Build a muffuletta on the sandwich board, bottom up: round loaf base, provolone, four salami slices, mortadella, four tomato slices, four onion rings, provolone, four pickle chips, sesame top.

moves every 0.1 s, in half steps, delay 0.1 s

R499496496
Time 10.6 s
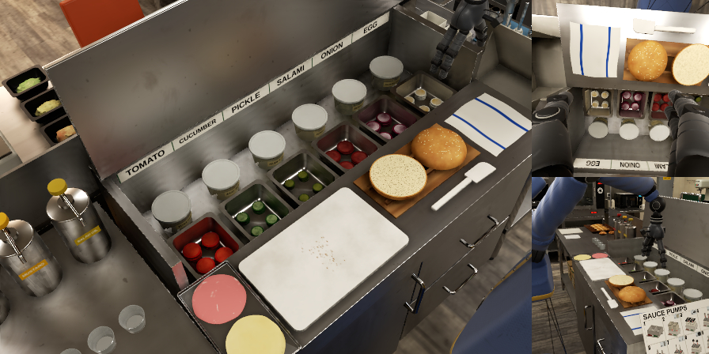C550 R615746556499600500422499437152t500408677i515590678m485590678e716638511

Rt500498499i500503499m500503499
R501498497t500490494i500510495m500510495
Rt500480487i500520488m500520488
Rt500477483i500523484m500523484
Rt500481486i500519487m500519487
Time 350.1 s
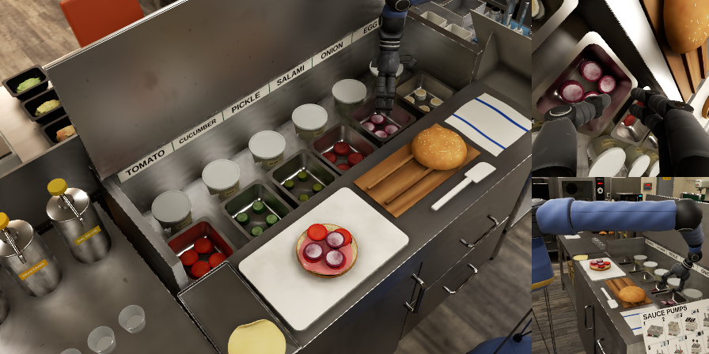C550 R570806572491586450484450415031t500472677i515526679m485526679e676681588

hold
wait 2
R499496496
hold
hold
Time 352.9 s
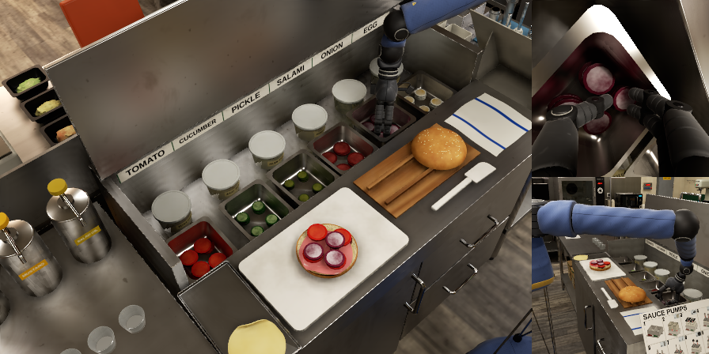C550 R571830569492591460483459410024t500476676i515522677m485522677e671691587

R499496488500500500500i500496501m500496501
R500494490487500502500t500505500i500496500m500496500
R501492494472500505500t500503499i500498499m500498499
R502492499464500508500t500502499i500499499m500499499
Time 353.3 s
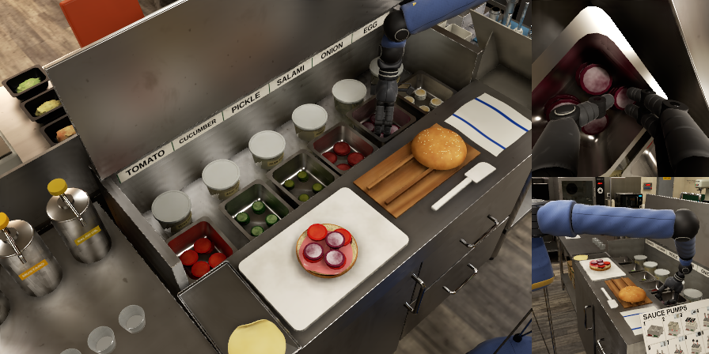C550 R571829567492590457483457411017t500479677i515519678m485518678e672691587

R502490499462500509500t500502499i500498499m500498499
R501488497464500508500
R499486496466500507500e479534490
R501486494469502507500i500499500m500499500e478528493
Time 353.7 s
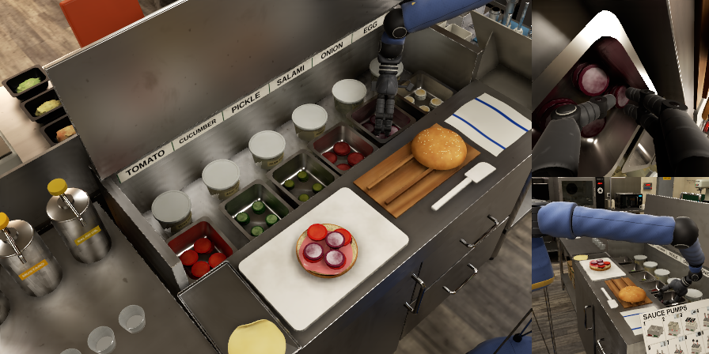C550 R571827567488575435486434426013t500481676i515517677m485516677e672698586

R501482494471502508500e483528493
R502482492475500505500e476528490
R500488490479500505500
R498484490483500504500
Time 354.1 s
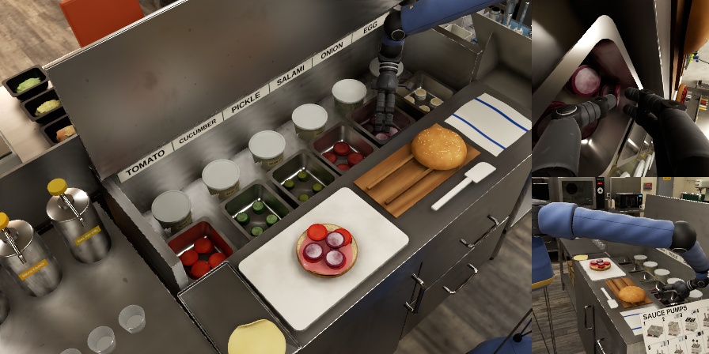C550 R571824566485559420489419442011t500482676i515516677m485516677e669703585

R500486486485500503500
R499488481490500502500
R499492481494500502500
R500492483
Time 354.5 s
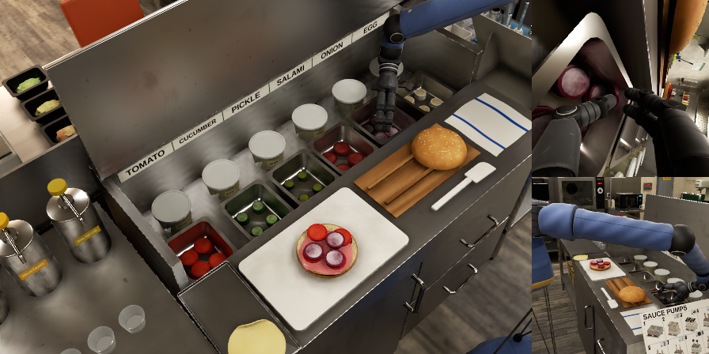C550 R570821564484549415491413452011t500482676i515516677m485516677e669706585

R500496486t500499501i500501501m500501501
R500500490506500498500t500500501i500500501m500500501
R500504493510500498500t500501500i500499500
R499502496509500499500t500500501i500501500m500501500
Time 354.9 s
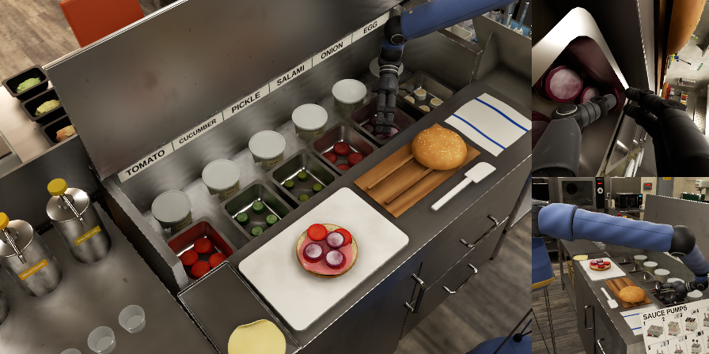C550 R570821561484550415491413451013t500481676i515517678m485516678e670706585

Ri500501500m500501500
hold
hold
R502502499512504496500t500500499
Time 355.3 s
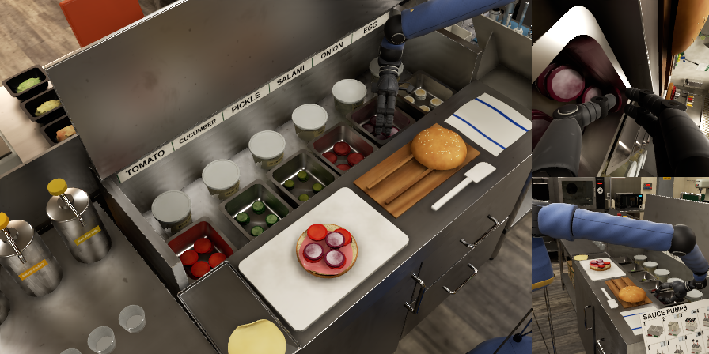C550 R570822561484553417490415448013t500481677i515517678m485517678e671705585

R501508502527508493500t500501499i500499500m500499500
R503510501531510493500
R499510496531508493500i500501500
R499514496532508490500t500502499i500499499m500498499
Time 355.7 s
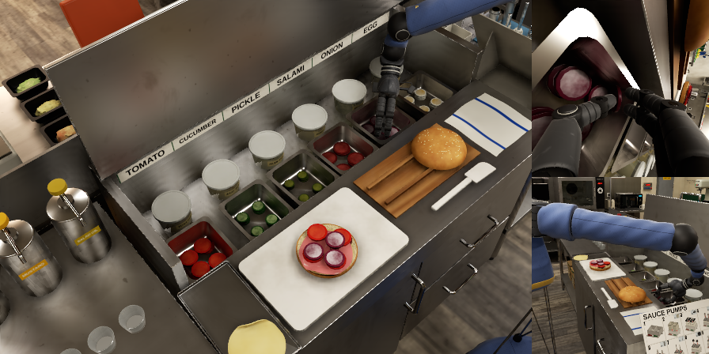C550 R570824562482565426485424436012t500482676i515516678m485516678e677703587

R498512494530508491500t500499500i500501500m500499500
R499504496518506495500t500502500i500498500m500498500
R501498497t500501500m500499500
hold
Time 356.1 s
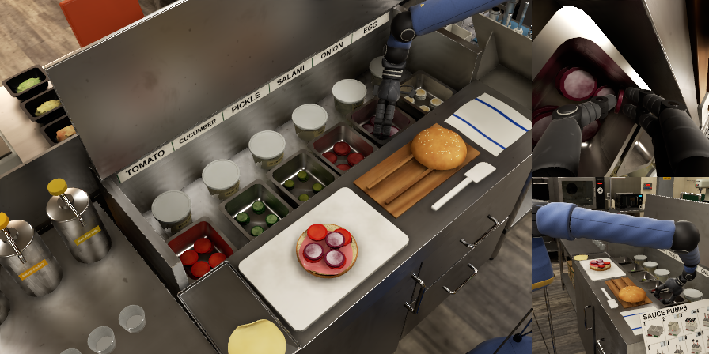C550 R570827562483579442477439424011t500482676i515516678m485515678e680700588

Rt500501500i500499500m500499500
Rt500504500i500496500m500496500
hold
Rt500504500i500496500m500496500
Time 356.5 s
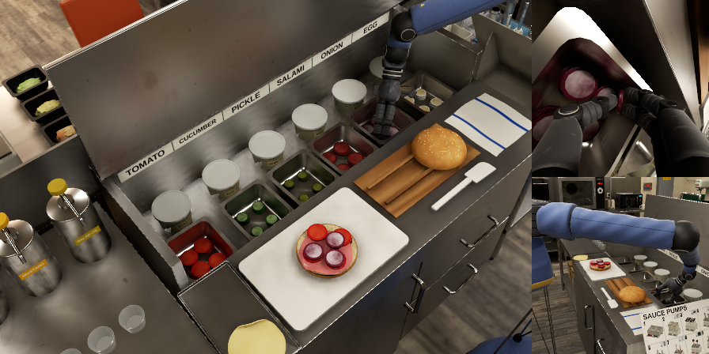C550 R570827562483579442477439424007t500485676i515514678m485513678e680700588

Rt500501500i500499500m500499500
Rt500502499i500499499m500499499
hold
Rt500503499i500497499m500497499
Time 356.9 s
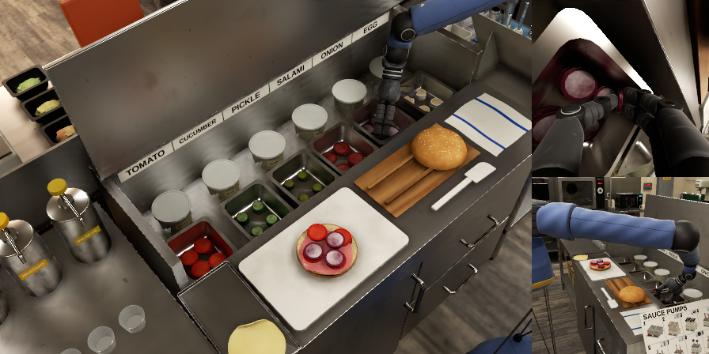C550 R570827562483579442477439424004t500486677i515513678m485512678e680700588

hold
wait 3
R502492499
R502484503
R505472507
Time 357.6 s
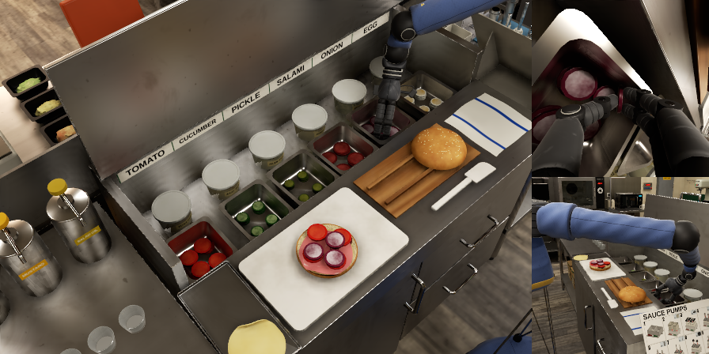C550 R570827562483579442477439424004t500486677i515513678m485511678e680700588

R505460511
R502434513498498501500
R499410513494496502500e501458502
R499398513491494501500e496452501
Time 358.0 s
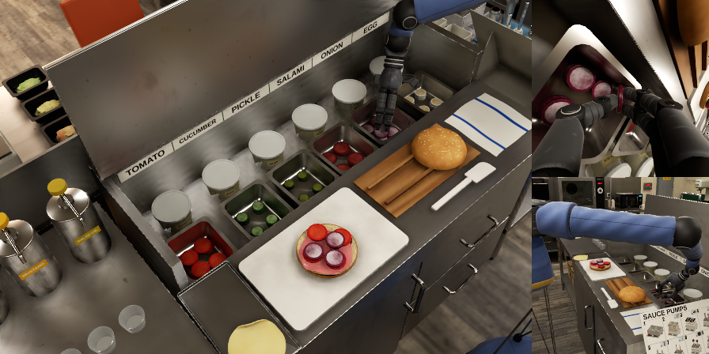C550 R570816565482579441478438425004t500486677i515513678m485511678e683695589

R499398513491494501500e494458502
R497398507491494501500e492458498
R491400497491492501500
R477414470491490501500
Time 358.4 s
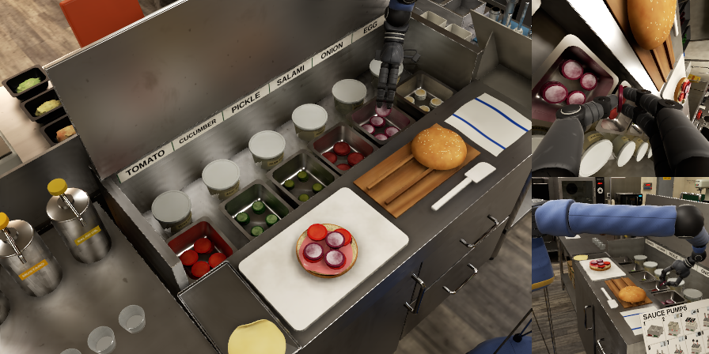C550 R570794567484574435482433428004t500486677i515513678m485511678e685685589

R461430444491490501500
R453458421493490500500
R449480409494488502500
R447494403494488502500e438510487
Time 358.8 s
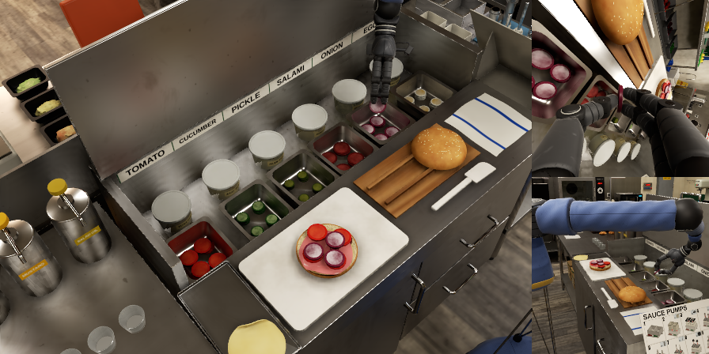C550 R562782554488571430488429430004t500486677i515513678m485511678e679680588

R447498403496490501500e437512486
R447498403496492501500e439518486
R449498402496492501500e438520484
R447496403496490501500e429518478
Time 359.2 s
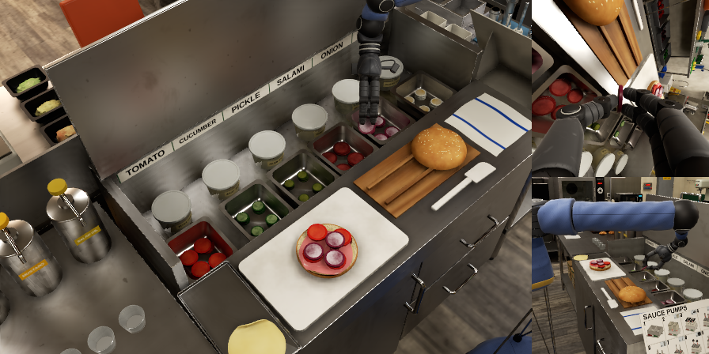C550 R550781533494568427494427432004t500486677i515513678m485511678e666682585

R447498403496490501500e427518475
R447498403497492502500e434518475
R448498404497492502500
R447498403496490501500
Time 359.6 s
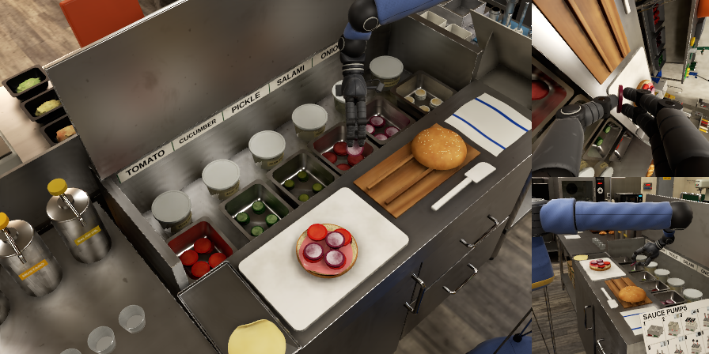C550 R539782512499566425499425434004t500486677i515513678m485511678e652685580

R446498404496490501500
R447498403496492501500
R447496403496492501500
R448498404496492501500e424510453
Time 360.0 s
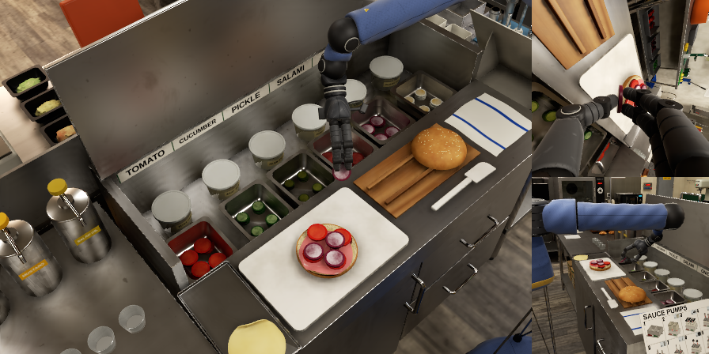C550 R528782491505564423503423436004t500486677i515513678m485511678e635689572

R447498403498490501500
R447498403498490501500
R447498403496492501500
R451506408496492501500
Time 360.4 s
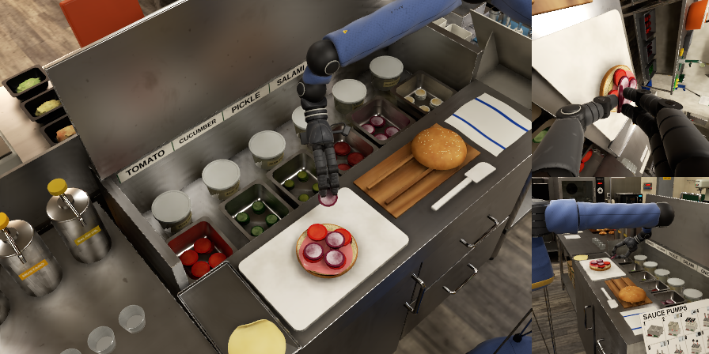C550 R517782470511562422508421439004t500486677i515513678m485511678e618691560

R456514419497492499500
R472532446
R490546478
R501542494
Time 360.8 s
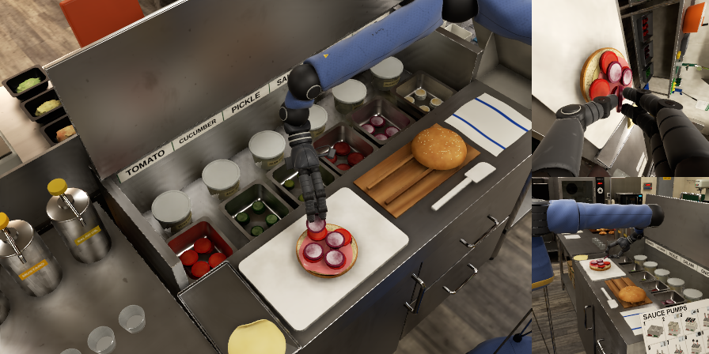C550 R509787455515560422510420441004t500486677i515513678m485511678e605695547

R502528499
R502514499
R501504497
R502498496501500502500
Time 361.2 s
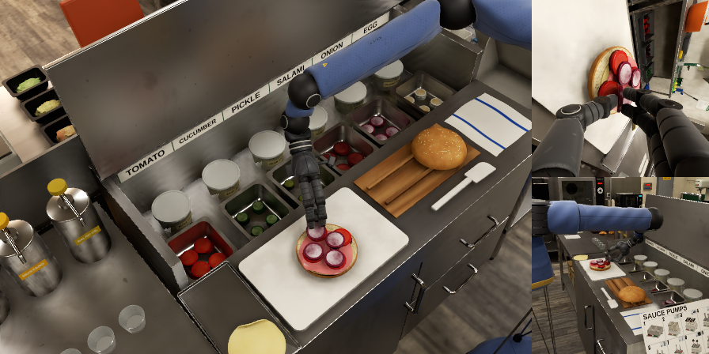C550 R509793456515560421510420441004t500486677i515512678m485511678e604699545

hold
hold
hold
hold
R499502496
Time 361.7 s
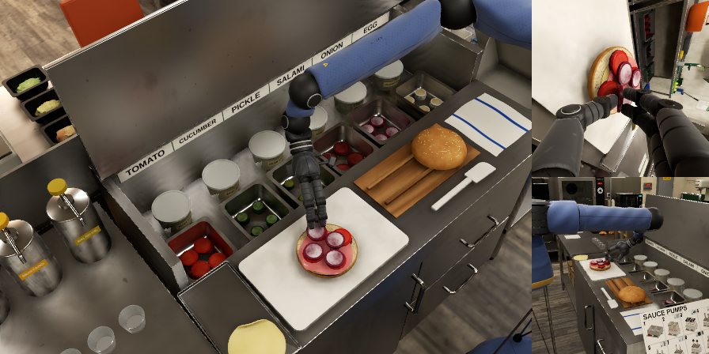C550 R510793455514560422511420441004t500486677i515512678m485511678e604699546

R500506493i500499500m500499500
R502502492t500501500
R502494492t500499500i500501500m500501500
R502490492500500500500t500498500i500502500m500502500
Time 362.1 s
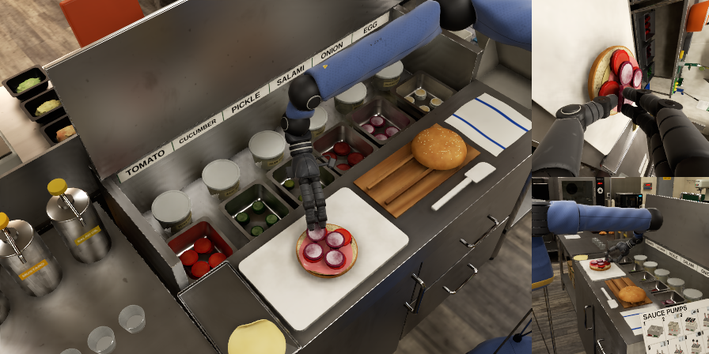C550 R509794455514560422511420441004t500485677i515513678m485512678e604700545

R503490493t500497500i500504500m500504500
R501492502t500496500i500505500m500505500
R500496510m500505500
R498498518
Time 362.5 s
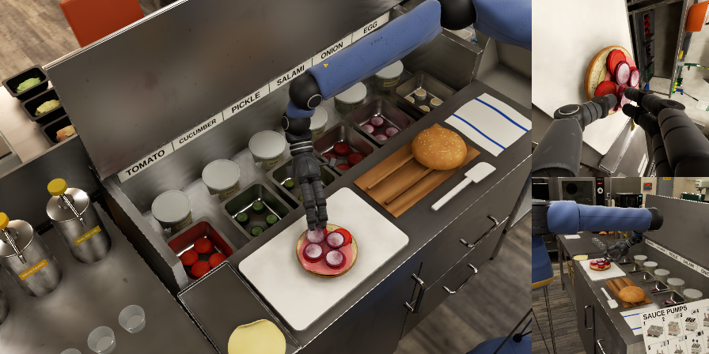C550 R510792454514560421511420441011t500482677i515516678m485515678e604699546

R496496522
R495492525
R497486524
R498472518
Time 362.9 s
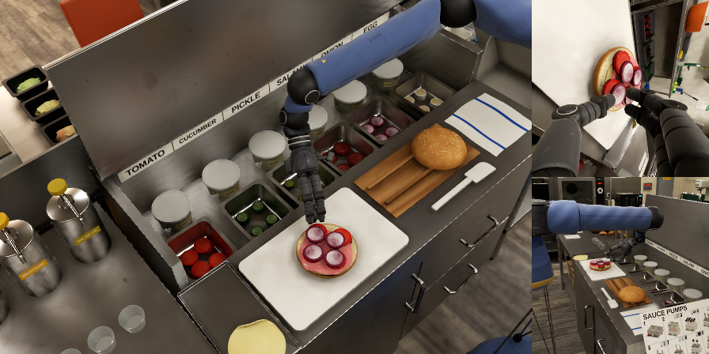C550 R509792460514560421511420441016t500480677i515518678m485518678e604698546

R498460508503500501500
R496464491516502501500e492456496
R493474473529504504500
R491484462535504505500
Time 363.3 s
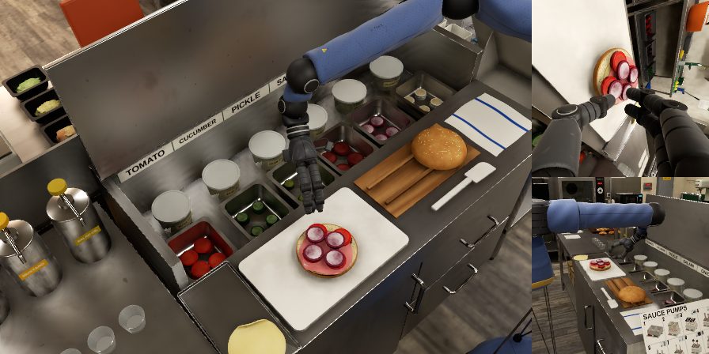C550 R508785462513564424511423437016t500480677i515518678m485518678e605691547

R491492462535504505500
R491496465537504504500
R492500467537504504500
R492500467535504505500
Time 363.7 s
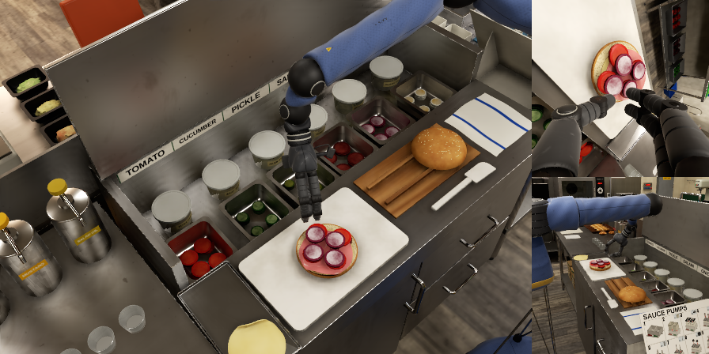C550 R506784455508582443511442419016t500480677i515518678m485518678e600681542

R494502470532504504500
R494500477524504503500
R497500482516502501500
R499498491508500502500
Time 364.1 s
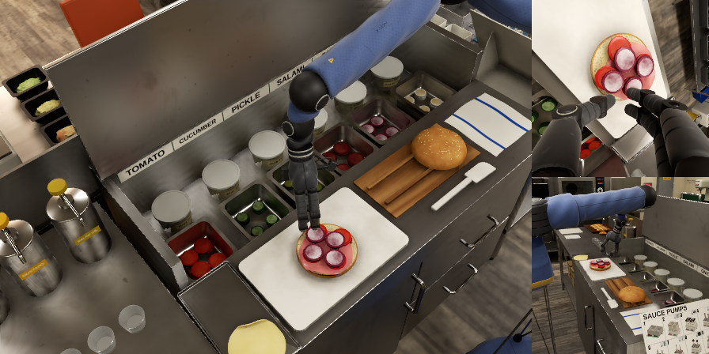C550 R504785450504593462510462408016t500480677i515518678m485518678e594673533

hold
hold
hold
hold
R502500496
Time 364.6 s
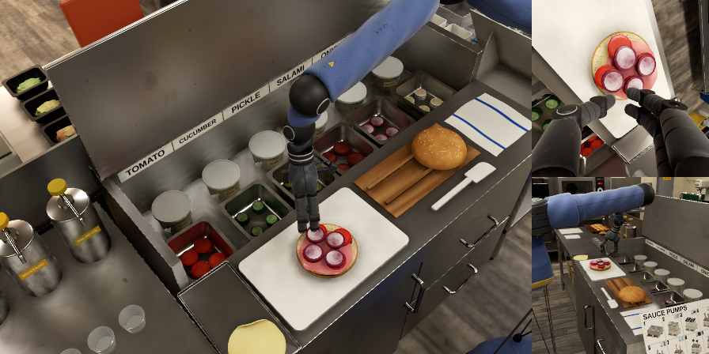C550 R504785449503594466510465407016t500480677i515518678m485518678e593671531

R501500494
R502500496
hold
hold
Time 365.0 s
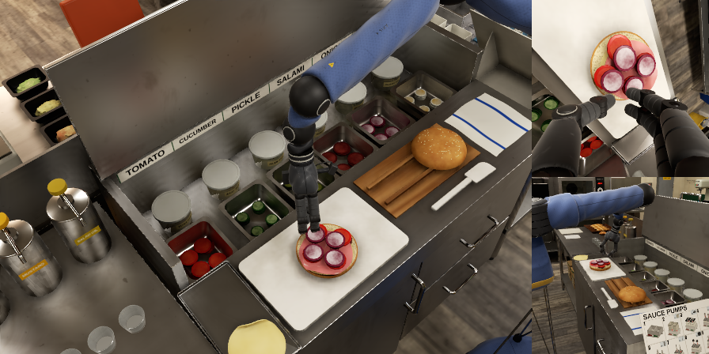C550 R504786449503594466510465407016t500480677i515518678m485518678e593672531

hold
B502503502
B508513508
B515525516
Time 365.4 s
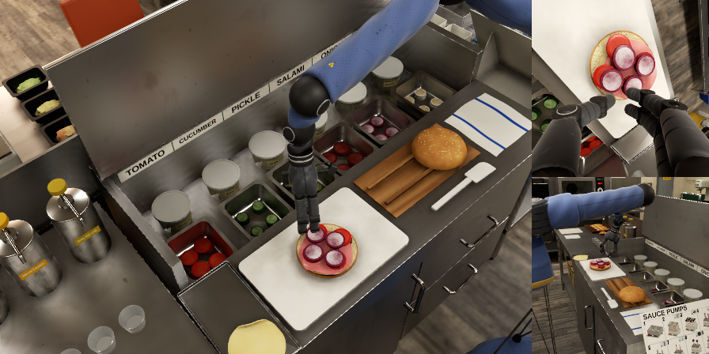C550 R503785448503594465511465407016t500480677i515518678m485518678e592672531

B522537523
B526545528
R497498495502500499500 B528549531
B528548530
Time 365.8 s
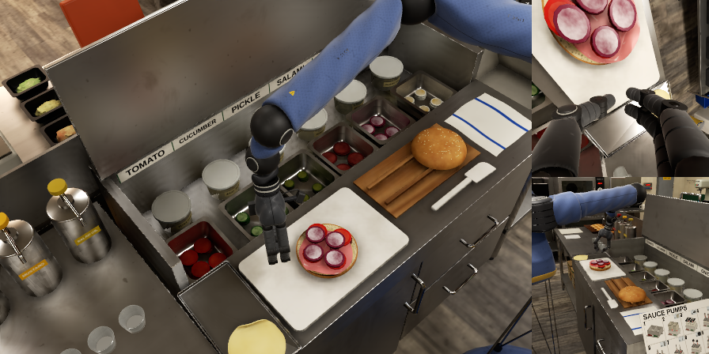C550 R481786424506594466518465408016t500480677i515518678m485518678e567672515

B525542527
B520534522
B513522514
B506509506
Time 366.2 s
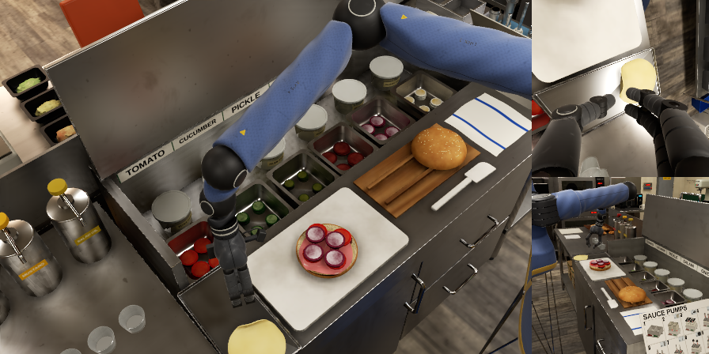C550 R462786399509594467524466409016t500480677i515518678m485518678e540671496

hold
hold
R502500499
hold
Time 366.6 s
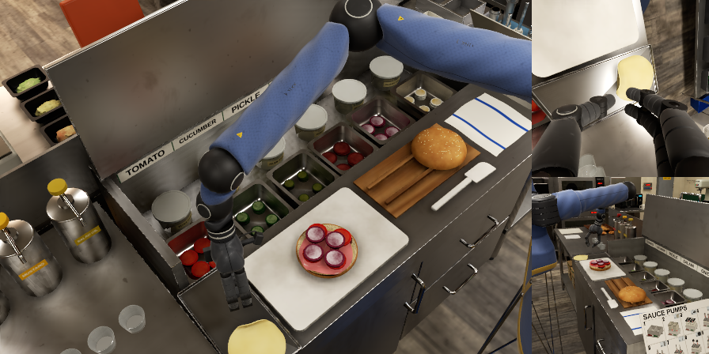C550 R462785398509594467525466410016t500480677i515518678m485518678e536671494

hold
hold
hold
R503498498
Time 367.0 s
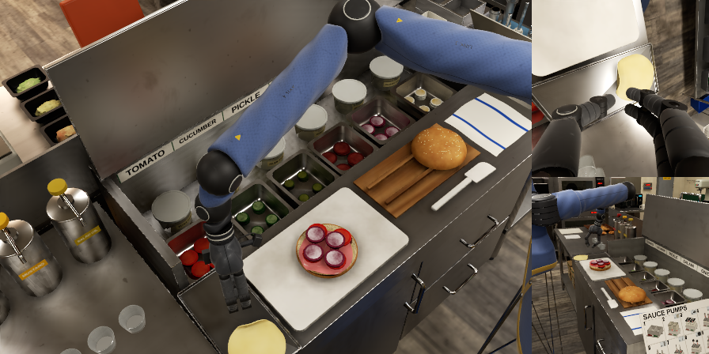C550 R461786398509594467525466409016t500480677i515518678m485518678e536672493

R507510493506500501500
R512524489512500504500t500498500i500502500m500502500
R514536485519500506500
R517542483523500506500t500497500i500503500m500503500
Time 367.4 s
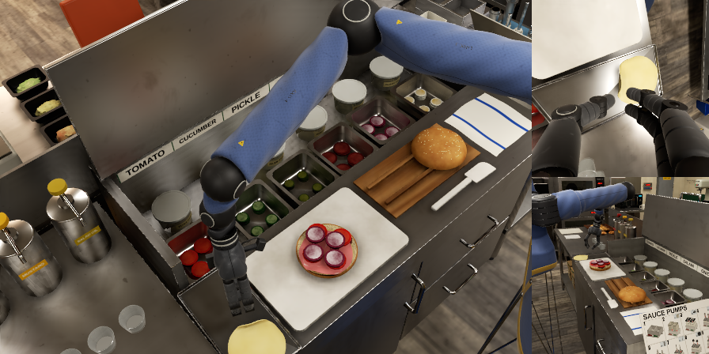C550 R463790397507596472525471408018t500479677i515519678m485519678e535672492

R519544482525500505500t500497500i500503500m500503500
R520544484523500506500
R515544490518500505500
R505540494512500504500e484516463
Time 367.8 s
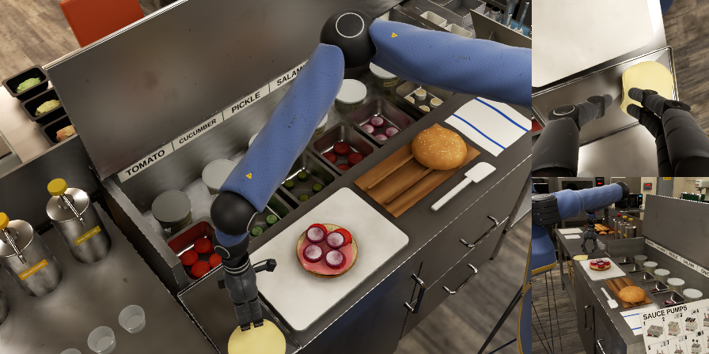C550 R467800395503599489526488404024t500476677i515522678m485522678e531672482

R501532497508500502500e488514472
R501522497507500503500t500502500i500498500m500498500e492512481
R502510496e496508491
R503502493500500500500t500504500i500496500m500496500e497504492
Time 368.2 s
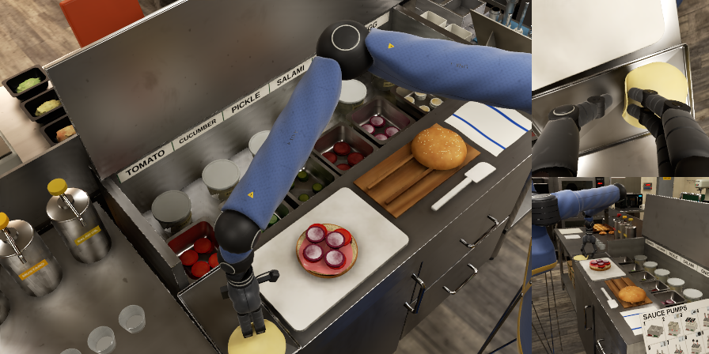C550 R467807394501600494526494404022t500477677i515522678m485522678e529675476

R503498493t500504499i500497499m500497499e499504498
R502498492497500499500t500504500i500496500m500496500
R502498492t500503499i500498499m500498499
R504498492497500499500t500505498i500496499m500496499
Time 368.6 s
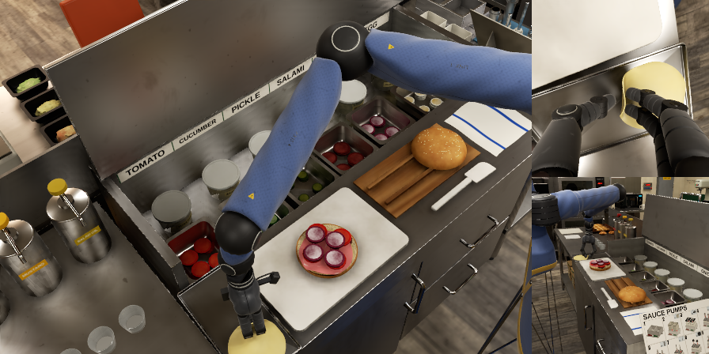C550 R467807393502600493526492404014t500481677i515518678m485518678e529675476

R503498491497500499500t500505500i500495500m500495500
R502498492497500499500i500496501
R503498493497500499500t500503501i500496501m500496501
R504498495497500499500t500504500i500495500m500495500
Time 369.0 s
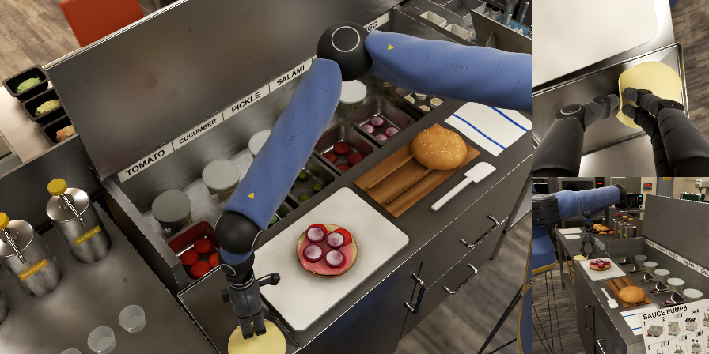C550 R467807392502600491526490404004t500486677i515513678m485513678e529676477

R502498496t500505500i500494500m500495500
Rt500505500i500494500m500494500
Rt500505500i500494500m500494500
Rt500506499i500494499m500494499
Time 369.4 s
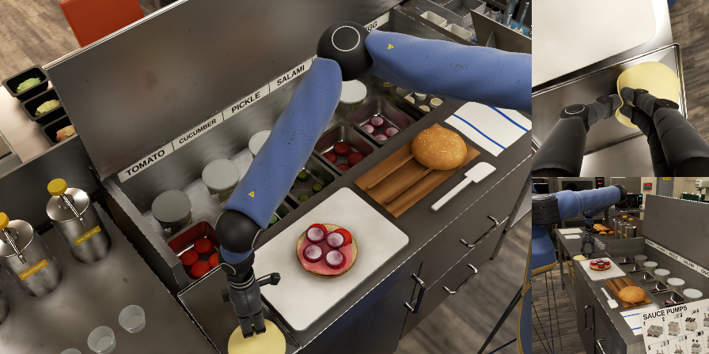C550 R468807392503599490526489404000t500490677i515509679m485509679e529676477

Rt500506498i500495498
Rt500510495i500491496m500492496
Rt500513494i500489495m500490495
hold
R502494496m500491496
R503478491t500512495
R506460484i500490496
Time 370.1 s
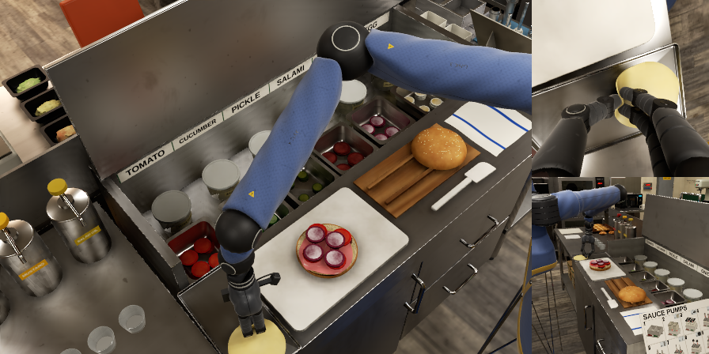C550 R468806391503599490526489404000t500491678i515508679m485507679e529676477

R507444483t500511495
R511434488502502499500
R517428503503506501500m500492497e511454512
R522426521503510501500e517450525
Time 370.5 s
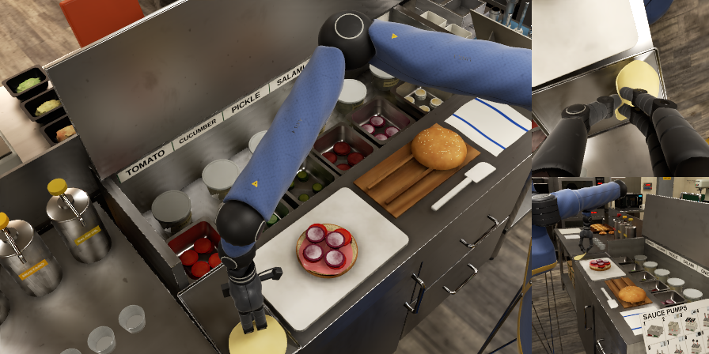C550 R470794389502599490525490404000t500491678i515508679m485507679e530670478

R527424535504512499500
R528426541506512501500
R530428543507512500500
R528428544506514498500
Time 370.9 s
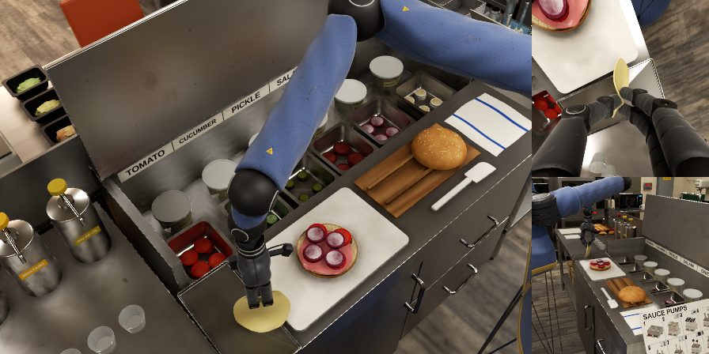C550 R475778397500600493516493402000t500491678i515508679m485507679e535658486

R527426542506514498500e530444530
R530428543506514498500e536416517
R534430545506514498500e540418519
R538440551506514498500e540446533
